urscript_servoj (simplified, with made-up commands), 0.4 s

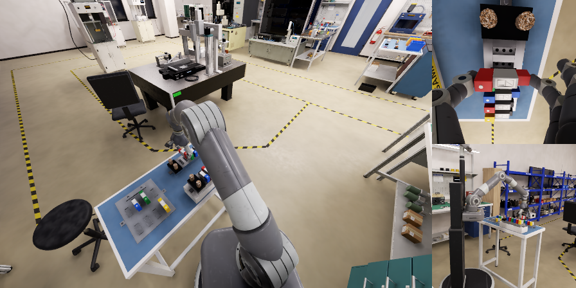R joints -28 45 -6 80 -10 62 -36, 660 268 102, 3 3 -100, 78 62 4, 80, tips 0 -53 176, 30 94 176, 0 50 177, -30 97 176. Torso joints 794. Base. Camera 21 145 809, 69 -10 -72, -14 -99 0
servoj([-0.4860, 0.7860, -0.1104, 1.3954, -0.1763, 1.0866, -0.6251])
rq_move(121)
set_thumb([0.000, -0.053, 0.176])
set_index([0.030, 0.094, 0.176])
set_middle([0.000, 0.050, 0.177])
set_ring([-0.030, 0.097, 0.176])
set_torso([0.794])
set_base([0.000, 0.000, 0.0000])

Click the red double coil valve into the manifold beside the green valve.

servoj([-0.4787, 0.8281, -0.1032, 1.4042, -0.1545, 1.0136, -0.6063])
rq_move(145)
set_thumb([0.000, -0.007, 0.163])
set_index([0.030, 0.095, 0.176])
set_middle([0.000, -0.016, 0.150])
set_ring([-0.030, 0.095, 0.177])
set_base([0.000, 0.000, -0.0001])
